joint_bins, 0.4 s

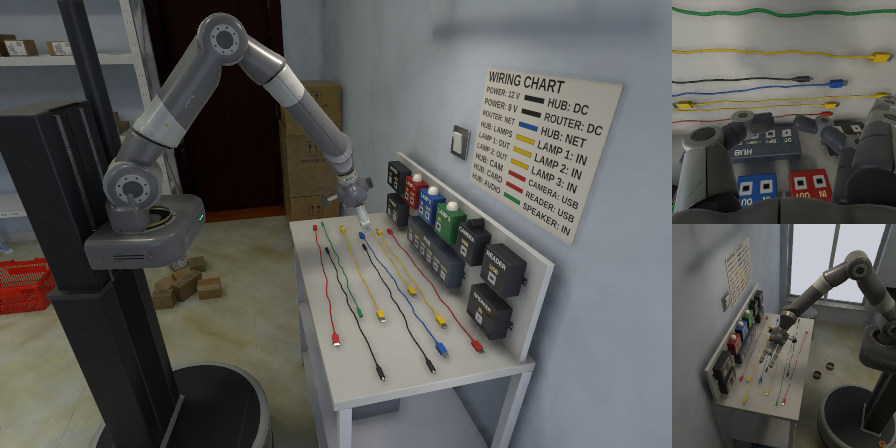R joints -20 33 -1 108 2 22 -90, 645 213 127, 32 15 -94, -15 98 10, 23, tips 0 -24 158, 30 119 162, 0 22 160, -30 119 162. Torso joints 780. Camera 507 -860 671, 4 89 -45, 100 -4 -1

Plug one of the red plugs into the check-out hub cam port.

110 131 98 126 140 147 160 37 128 128 128 128 127 129 128 128 128 128 129 127 128
